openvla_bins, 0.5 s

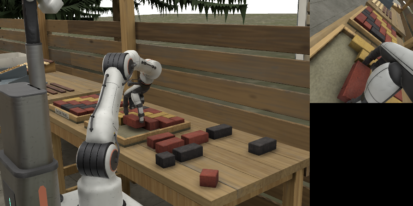R -108 69 1985, 3 97 24, -60 -17 78, 77, tips 21 0 177, 22 132 179, 9 64 89, -15 61 79, -31 60 72. Base. Camera 630, -3 -97 -25

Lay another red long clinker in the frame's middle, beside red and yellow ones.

130 141 133 128 128 128 119 126 94 129 127 159 128 128 128 128 128 128 128 128 128 128 128 128 128
